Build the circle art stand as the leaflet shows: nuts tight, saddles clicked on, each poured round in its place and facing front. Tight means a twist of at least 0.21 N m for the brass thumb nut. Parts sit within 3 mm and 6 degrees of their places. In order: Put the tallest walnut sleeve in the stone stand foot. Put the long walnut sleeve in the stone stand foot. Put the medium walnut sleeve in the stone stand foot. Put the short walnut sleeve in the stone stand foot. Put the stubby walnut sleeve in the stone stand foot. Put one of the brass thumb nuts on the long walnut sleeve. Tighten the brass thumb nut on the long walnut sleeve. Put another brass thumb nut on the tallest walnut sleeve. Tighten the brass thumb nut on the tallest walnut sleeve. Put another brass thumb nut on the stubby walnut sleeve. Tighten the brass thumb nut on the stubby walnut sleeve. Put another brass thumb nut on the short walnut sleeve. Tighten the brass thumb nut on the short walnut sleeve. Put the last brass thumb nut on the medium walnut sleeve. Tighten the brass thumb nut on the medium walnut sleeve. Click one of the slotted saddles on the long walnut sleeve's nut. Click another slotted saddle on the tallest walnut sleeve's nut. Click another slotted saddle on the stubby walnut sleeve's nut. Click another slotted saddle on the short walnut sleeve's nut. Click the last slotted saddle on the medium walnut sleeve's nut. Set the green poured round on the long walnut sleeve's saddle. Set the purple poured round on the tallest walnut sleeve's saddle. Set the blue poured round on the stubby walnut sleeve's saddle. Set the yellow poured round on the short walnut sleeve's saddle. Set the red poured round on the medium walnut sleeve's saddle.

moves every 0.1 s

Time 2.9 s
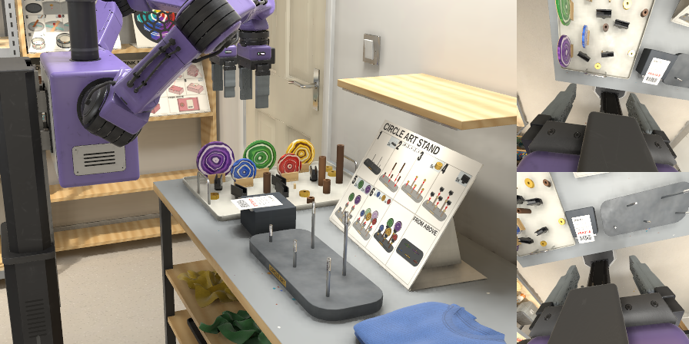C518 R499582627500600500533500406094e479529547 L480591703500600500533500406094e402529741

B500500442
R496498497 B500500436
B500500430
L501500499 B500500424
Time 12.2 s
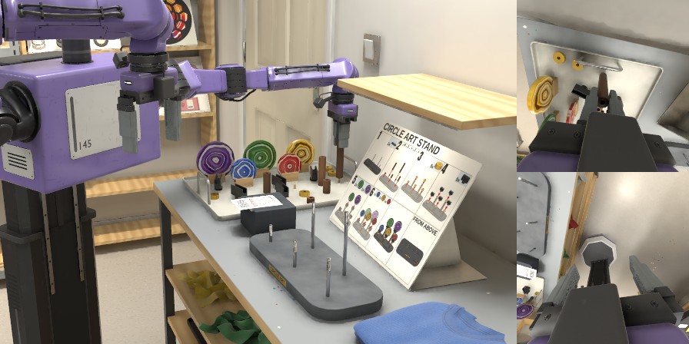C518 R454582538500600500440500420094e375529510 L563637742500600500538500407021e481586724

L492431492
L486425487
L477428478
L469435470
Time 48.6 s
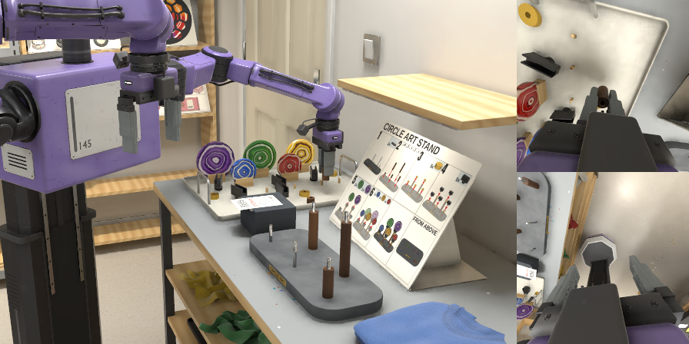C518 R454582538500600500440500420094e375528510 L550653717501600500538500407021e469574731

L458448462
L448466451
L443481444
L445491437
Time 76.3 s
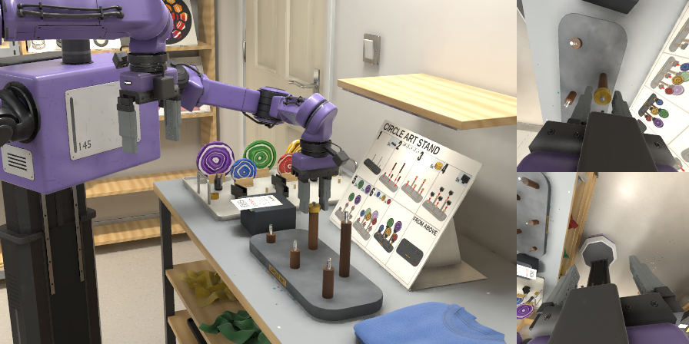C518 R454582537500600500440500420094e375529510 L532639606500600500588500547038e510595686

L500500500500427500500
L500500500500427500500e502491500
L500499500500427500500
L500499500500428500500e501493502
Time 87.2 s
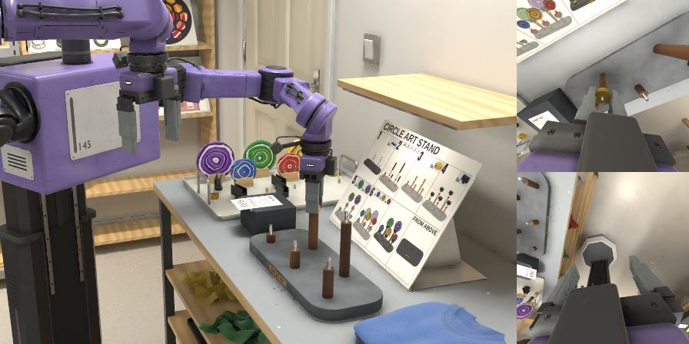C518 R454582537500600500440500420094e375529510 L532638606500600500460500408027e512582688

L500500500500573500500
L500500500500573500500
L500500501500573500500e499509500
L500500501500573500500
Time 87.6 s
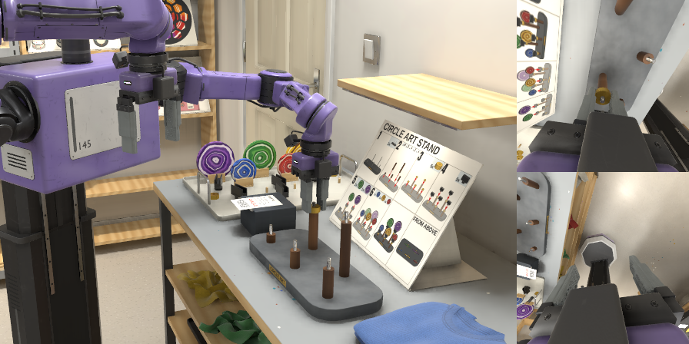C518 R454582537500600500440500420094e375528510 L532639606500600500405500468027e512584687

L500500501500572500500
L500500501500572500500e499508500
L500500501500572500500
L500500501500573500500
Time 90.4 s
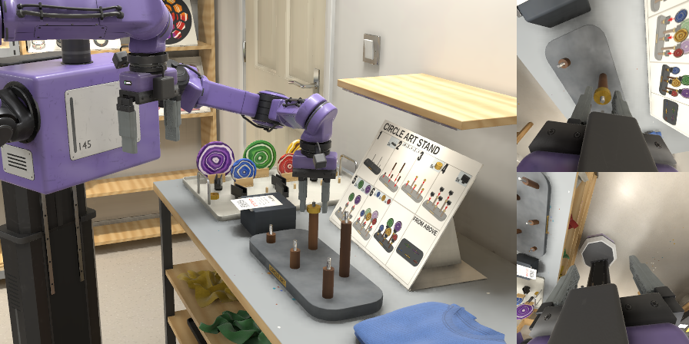C518 R454582537500600500440500420094e375529510 L532639606500600500599500484038e509598685

L500500500500441500500e502490503
L500500500500434500500
L500500500500432500500e501493503
L500500500500432500500
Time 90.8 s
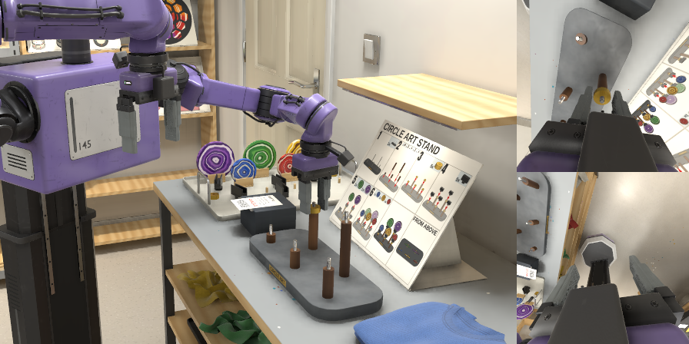C518 R454582537500600500440500420094e375529510 L532639606500600500580500560038e510594686

L500500500500432500500
L500499500500432500500e502491501
L500499500500432500500
L499500500500432500500e501494501
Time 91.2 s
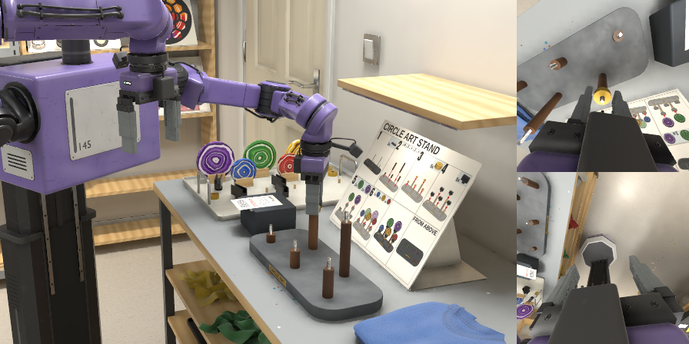C518 R454582537500600500440500420094e375529510 L532639606500600500514500599038e511591687

L500500500500432500500
L500500500500432500500
L500500500500432500500e501493501
L500499500500432500500
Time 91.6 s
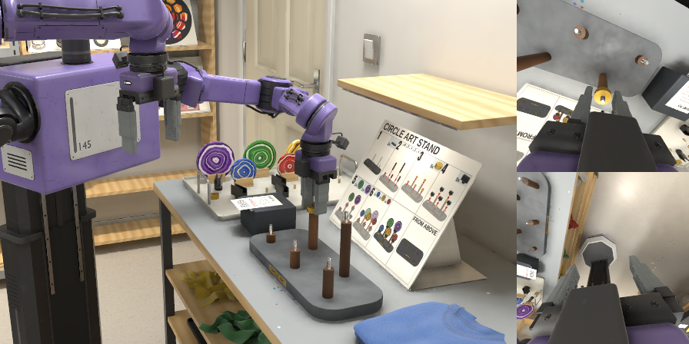C518 R454582537500600500440500420094e375529510 L532639606500600500440500580038e511588687

L499500500500432500500
L500499500500432500500e501493500
L500500500500432500500
L500500500500432500500e501495499
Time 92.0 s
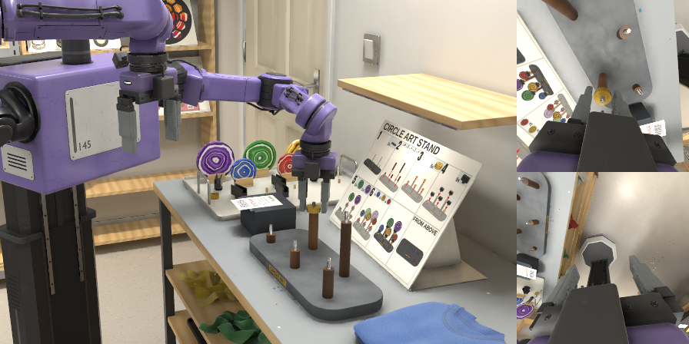C518 R454582537500600500440500420094e375529510 L532639606500600500401500514038e511586688

L500500500500432500500
L500500500500432500500e501494499
L500499500500432500500
L500500500500432500500e500496501
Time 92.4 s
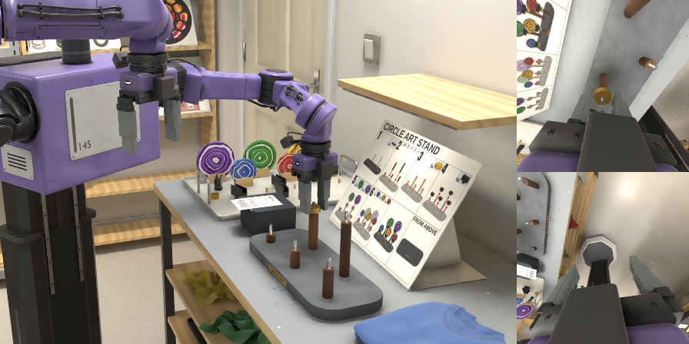C518 R454582537500600500440500420094e375529510 L532639606500600500415500448038e512584687

L500500500500432500500
L500500500500435500500
L500500500500454500500
L500500500500475500500
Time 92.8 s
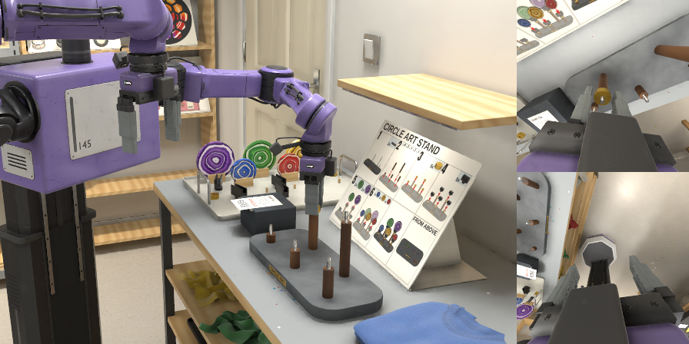C518 R454582537500600500440500420094e375528510 L532639606500600500475500403038e512582687

hold
L500500500499498500492
hold
L500499500500500500492
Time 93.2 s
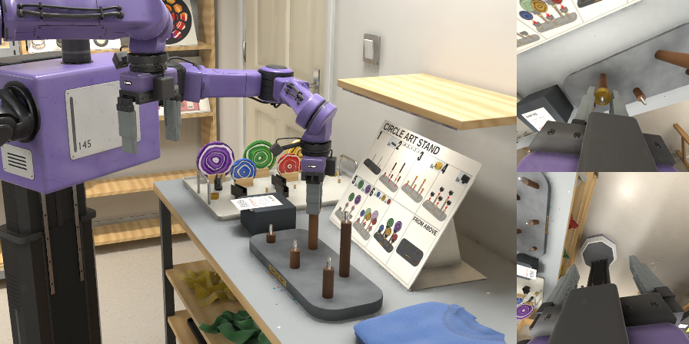C518 R454582537500600500440500420094e375528510 L532639606500600500479500402030e512581688

hold
L499499500500504500500
L499500500500521500500e500504499
L499500500500541500492
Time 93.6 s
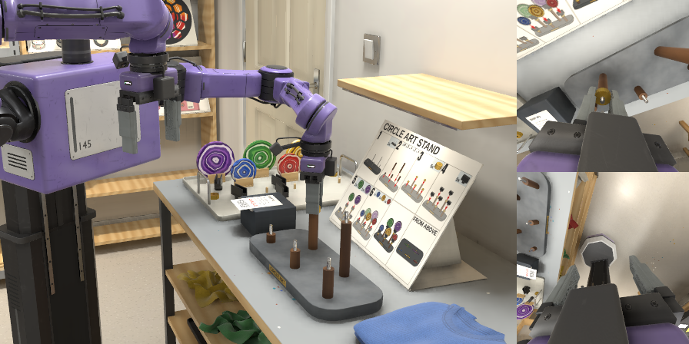C518 R454582537500600500440500420094e375528510 L532639606500600500468500405027e512581688

L499500500500556500500e499509501
L499500501500562500500
L500500501500563500500
L500500501500564500500e499508500
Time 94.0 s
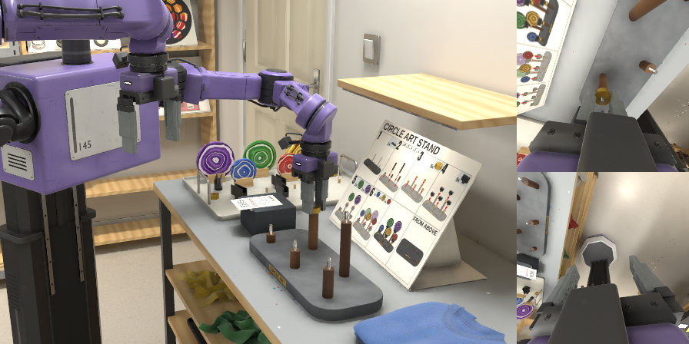C518 R454582537500600500440500420094e375529510 L532639606500600500414500449027e512584688

L500500501500564500500
L500500501500564500500
L500500501500564500500e499507500
L500500501500563500500
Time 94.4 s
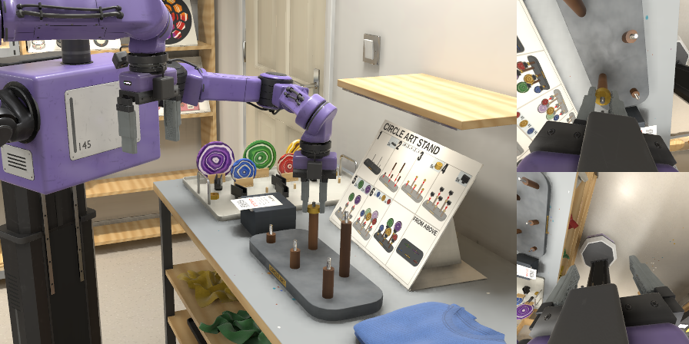C518 R454582537500600500440500420094e375529510 L532639606500600500402500520027e512586687

L500500501500563500500
L501500501500564500500e499508499
L501500501500564500500
L501500501500562500500
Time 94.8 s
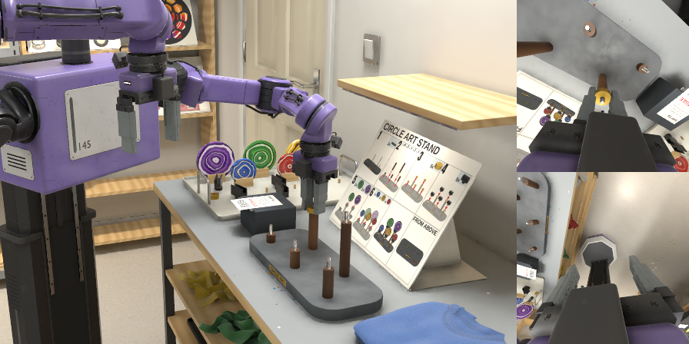C518 R454582537500600500440500420094e375529510 L532639606500600500441500580027e511589687

L501500501500552500500
L501500501500540500500e499505500
L501500501500531500500
L501500500500526500500
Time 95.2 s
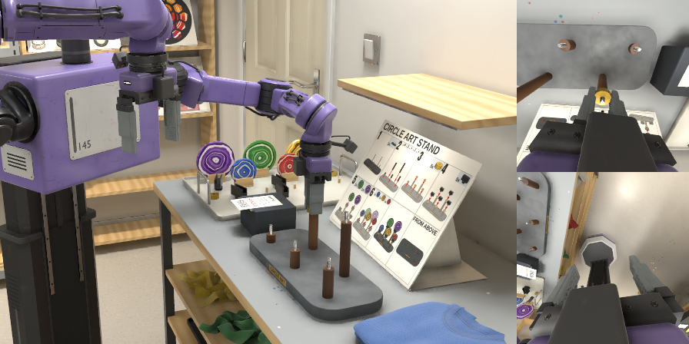C518 R454582537500600500440500420094e375529510 L532639606500600500483500598028e511590687

L501500500500519499500
hold
hold
hold
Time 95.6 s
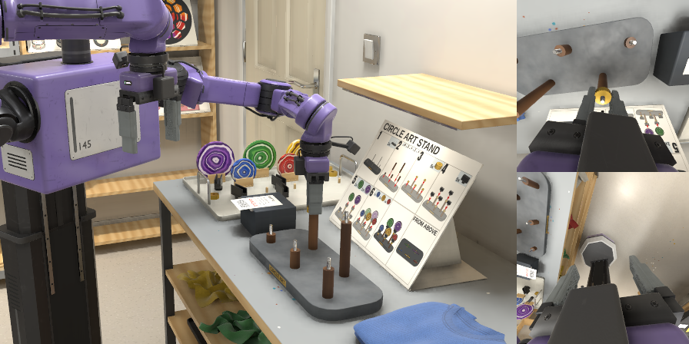C518 R454582537500600500440500420094e375529510 L532639606500600500494500600028e511590687

hold
L499500500500501501516
hold
L500499500500501500500
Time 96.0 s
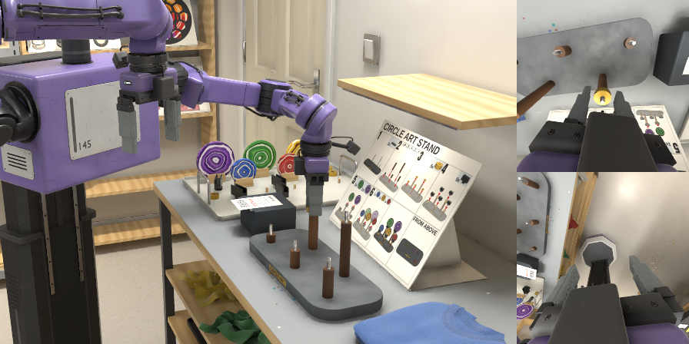C518 R454582537500600500440500420094e375529510 L532639606500600500495500600044e511590687

hold
hold
hold
L500486501
L498473505500498500500
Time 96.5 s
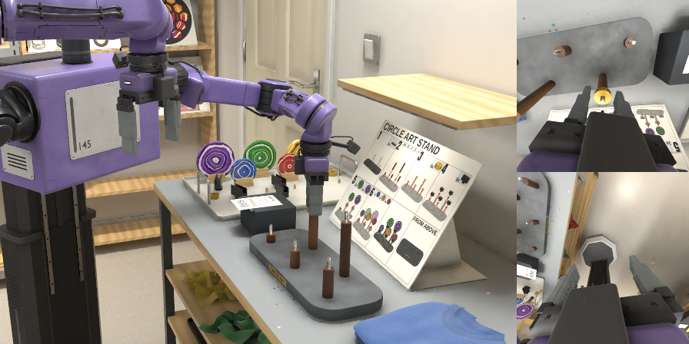C518 R454582537500600500440500420094e375529510 L532638606500600500496500600044e511590687

L490467523500488501500e494484522
L481473545500476501497e482482545
L473486565500465502500
L470498574500460502500
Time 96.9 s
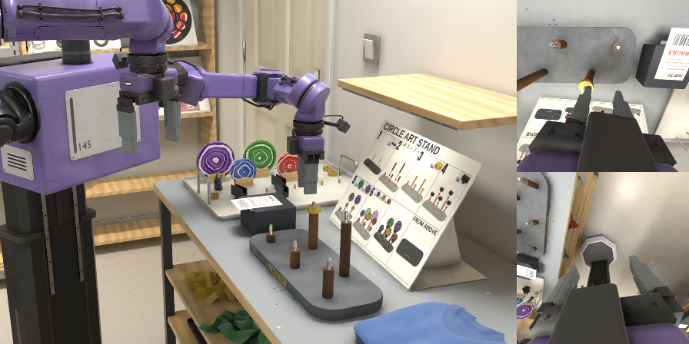C518 R454582537500600500440500420094e375529510 L528629617500600499475501597041e506584699

L471506577500458503500
L475510577499457503500
L482510575499457503500
L488511575499457502497
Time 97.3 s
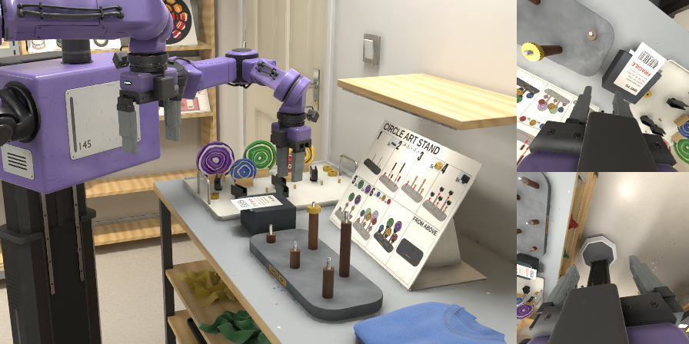C518 R454582537500600500440500420094e375529510 L519631643498600497432501574041e487573721

L495510574499457502500
L501511574499457502500
L506510572499458501500
L510510571499458501500e451481510
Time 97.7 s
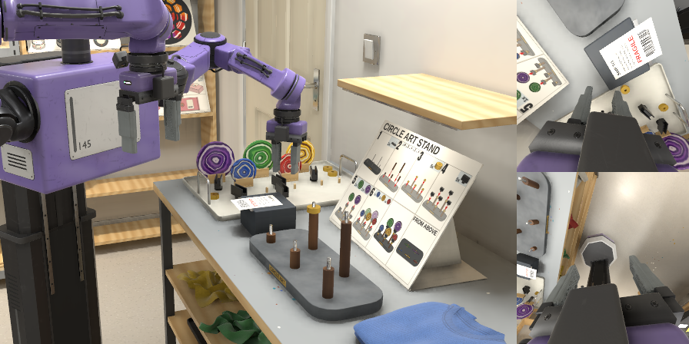C518 R454582538500600500440500420094e375529510 L519635667498600495405500533038e465564731

L514510570499458500500
L518510569498458500500
L522510569499458500500
L525510569499458500500
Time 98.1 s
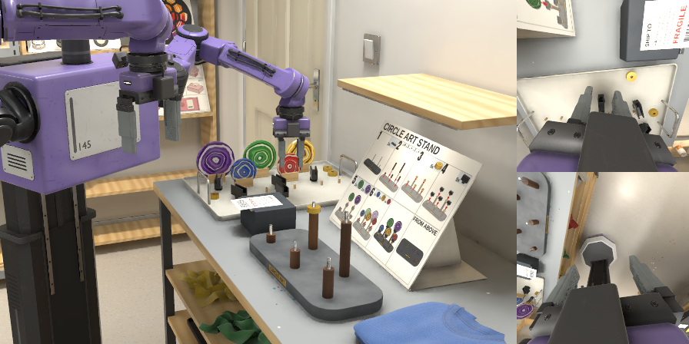C518 R454582537500600500440500420094e375529510 L524638690501600492401500484038e453560733

L528510569499457500500
L530510568499457499500
L533510567499458498500
L535510567499458498500
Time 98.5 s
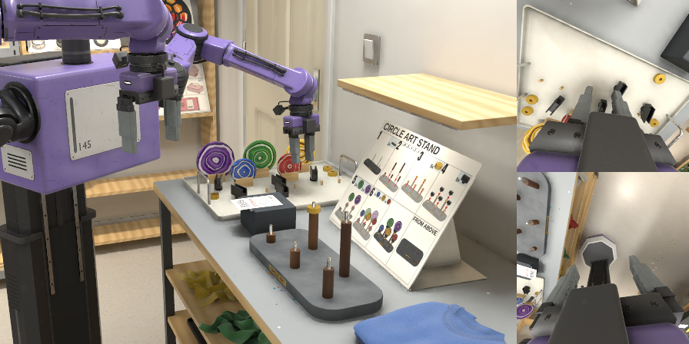C518 R454582537500600500440500420094e375529510 L534642713505600492421499439038e453560733

L537510567500458498500
L538511567500458498500
L538512567500458498500
L538515566500458498500
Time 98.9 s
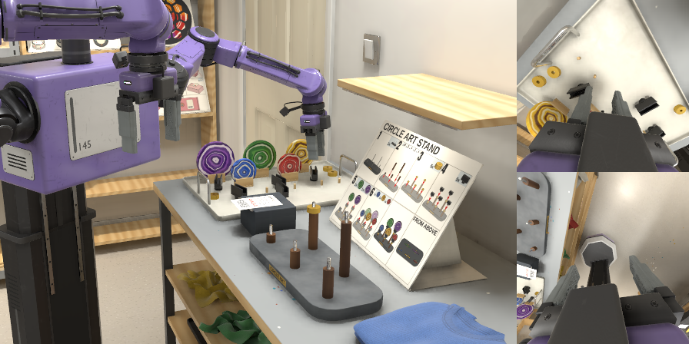C518 R454582537500600500440500420094e375529510 L545645733510599494453499412038e462563732

L537519566500458498500
L535524562501460498500
L528528548501469498500
L520528532501479498500
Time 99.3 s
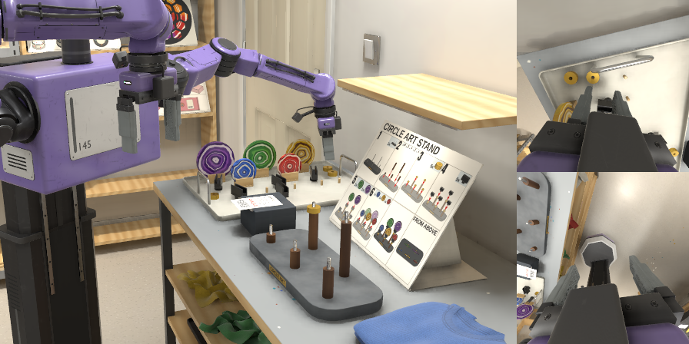C518 R454582537500600500440500420094e375529510 L556651755512599499498499400038e477571727

L511520516
L505511506501496499500
hold
hold
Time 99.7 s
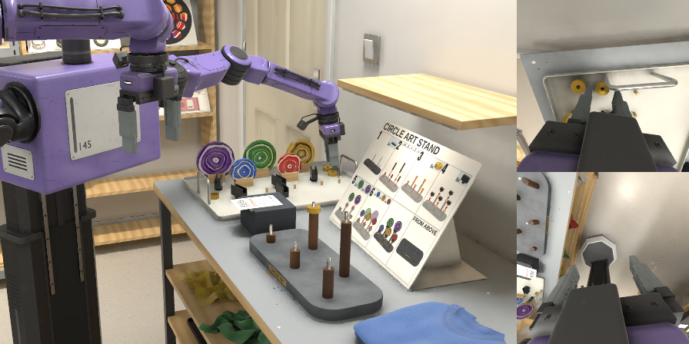C518 R454582537500600500440500420094e375529510 L560658761514599501512499401038e482575724

L501500499
L501500499
hold
hold
L500499499
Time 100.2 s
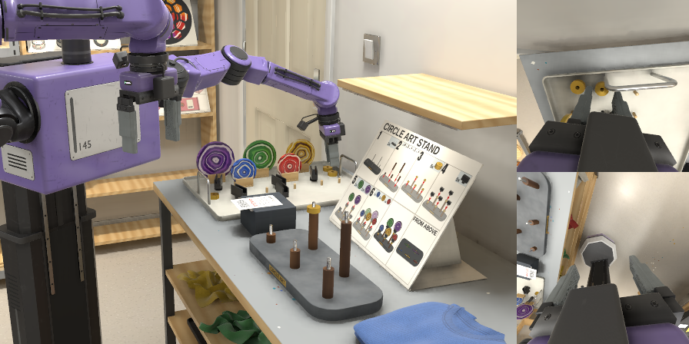C518 R454582537500600500440500420094e375529510 L560658761514599501512500401038e482575724

hold
hold
L500500499
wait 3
L500509500
L500518501
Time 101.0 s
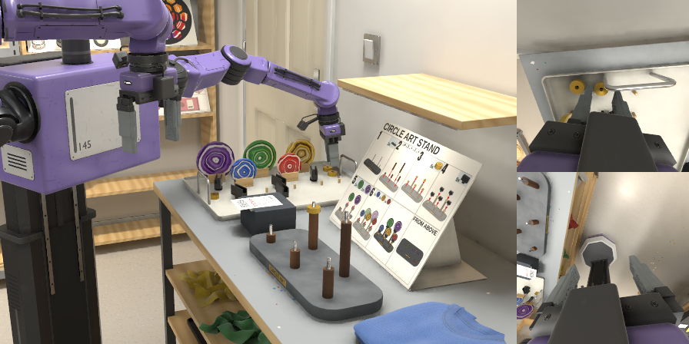C518 R454582537500600500440500420094e375529510 L560658760514599501512500401038e482575724

L500525501
L500524501
L500517500
hold
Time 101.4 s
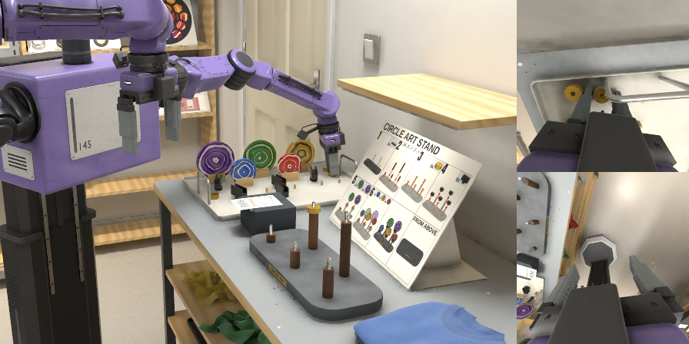C518 R454582538500600500440500420094e375529510 L561666760514599501512500401038e486578722

hold
L499499500500499500492
hold
L500500500500500500492
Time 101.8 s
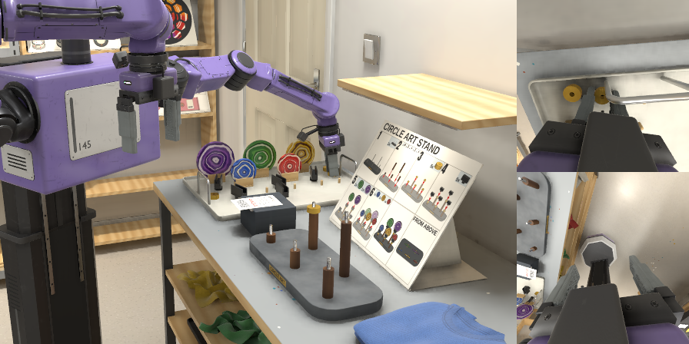C518 R454582537500600500440500420094e375529510 L560667760514599501512500401030e486578722

hold
hold
hold
L499487499500500500492
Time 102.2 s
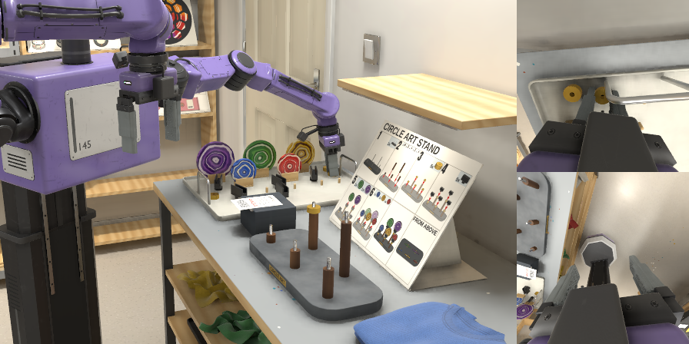C518 R454582537500600500440500420094e375529510 L560666760514599501512500401029e486578722

L497474496500499500500
L490458484500498500500
L481451470500497500500
L471453454500497500500
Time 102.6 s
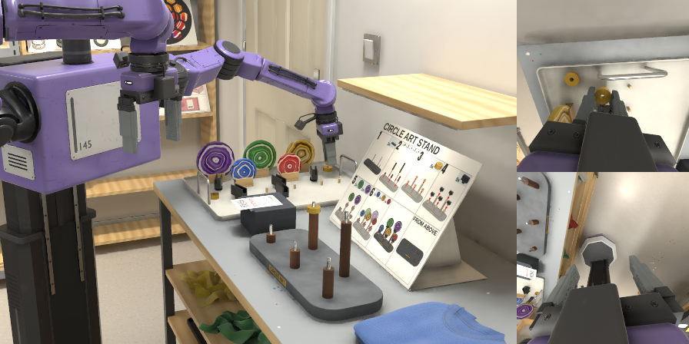C518 R454582538500600500440500420094e375529510 L557654755514599502514500401029e477571727

L465461444500496500500e450459514
L461473436499495500500e456459507
L461481432499495501500e463462501
L462485429499495501500e470467498
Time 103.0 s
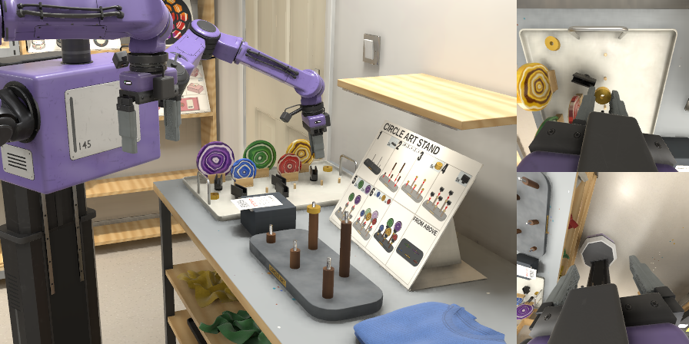C518 R454582537500600500440500420094e375528510 L545644734515599504520501402029e461558731

L464486427499495501500
L468487425499494501500
L472487424499494501500
L477487422499494501500
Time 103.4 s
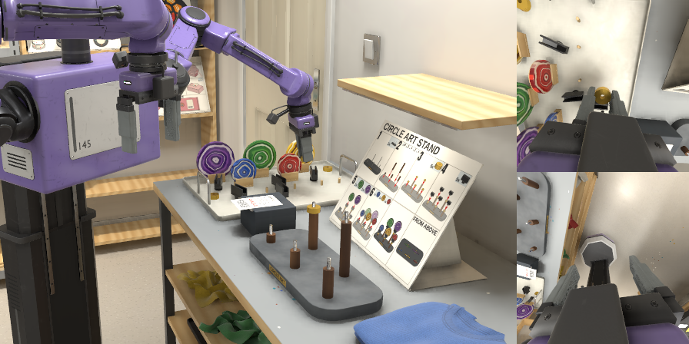C518 R454582537500600500440500420094e375528510 L534640710514599505526501403029e455548729

L481487422499494501500
L486487421499494501500
L489487421499494501500
L493486420499494501500
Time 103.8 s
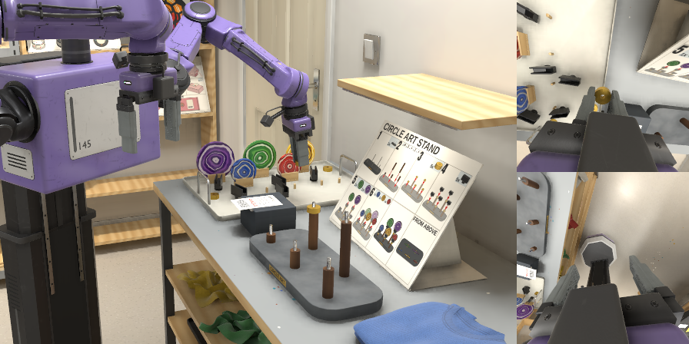C518 R454582537500600500440500420094e375528510 L530635684513599505533501405029e460545726

L496486420499494501500e544517493
L500486420499493500500e553541495
L504486421499493500500e561566493
L508486421499493500500e568581482
